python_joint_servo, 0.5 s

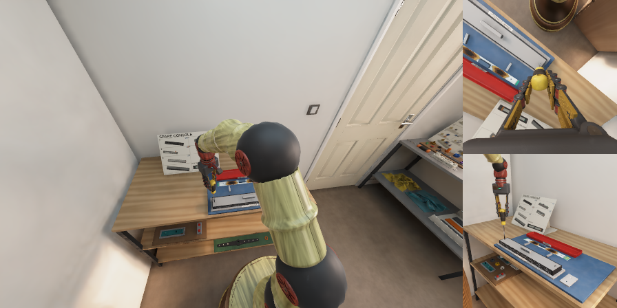R joints -7 7 26 94 0 53 -18, 565 67 220, -1 -1 -100, -42 91 0, 30. Torso joints 252. Camera 54 161 900, 68 -28 -67, -38 -93 0
arm.servo_j([-0.125, 0.121, 0.461, 1.646, -0.004, 0.921, -0.306])
arm.gripper.move(0.030)
torso.move(0.252)

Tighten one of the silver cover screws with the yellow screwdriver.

arm.servo_j([-0.113, 0.115, 0.469, 1.653, -0.002, 0.904, 0.795])
arm.gripper.move(0.000)
